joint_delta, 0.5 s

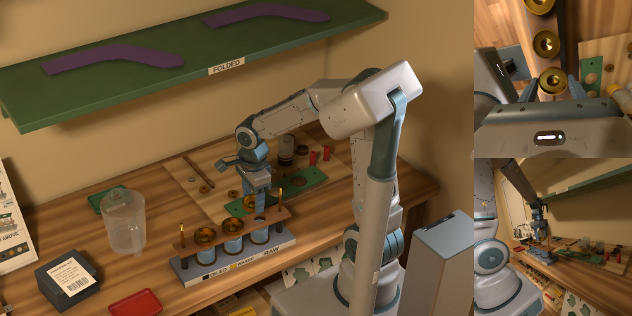R joints -2 3 21 128 -2 49 -61, 381 130 161, 0 -1 -100, 100 -9 0, 59. Torso joints 517. Base. Camera -764 872 1328, 68 -41 -60, -53 -85 -1

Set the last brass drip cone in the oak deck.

R489517507521494461516490 B500500500
